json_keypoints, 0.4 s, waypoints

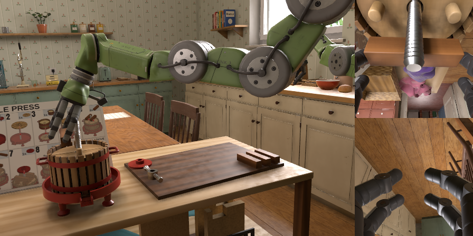R 548 -466 281, 36 -21 -91, 50 86 0, 26, tips 19 -21 146, 18 21 146, -18 21 147, -18 -21 146. L 641 530 219, 14 45 -88, -96 29 0, 104, tips 18 60 146, 18 -60 145, -18 -68 147, -18 68 147. Base. Camera -209 774 413, 77 -60 -21, -62 -78 -4
{"right": {"points": [505.1, -441.6, 390.1, 536.8, -486.0, 280.7, 559.8, -446.4, 280.9], "thumb": [18.7, -20.9, 146.4], "index": [18.4, 20.9, 146.4], "middle": [-18.4, 20.9, 146.6], "ring": [-18.4, -21.0, 146.5]}, "left": {"points": [624.1, 475.9, 325.2, 581.5, 547.9, 219.3, 699.7, 511.9, 219.4], "thumb": [18.2, 59.7, 145.5], "index": [18.4, -59.8, 145.4], "middle": [-18.4, -67.8, 146.9], "ring": [-18.4, 68.1, 146.5]}, "base": [0.0, 0.0, 0.000]}

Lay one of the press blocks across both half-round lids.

{"right": {"points": [504.9, -441.7, 390.1, 536.5, -486.3, 280.8, 559.6, -446.4, 280.9], "thumb": [18.7, -20.7, 147.1], "index": [18.4, 21.6, 147.1], "middle": [-18.4, 20.7, 146.6], "ring": [-18.4, -21.1, 146.4]}, "left": {"points": [624.2, 474.2, 325.4, 588.5, 544.0, 219.5, 692.9, 512.3, 219.5], "thumb": [18.1, 51.9, 146.3], "index": [18.4, -49.6, 146.4], "middle": [-18.4, -67.5, 147.0], "ring": [-18.4, 68.4, 146.3]}}
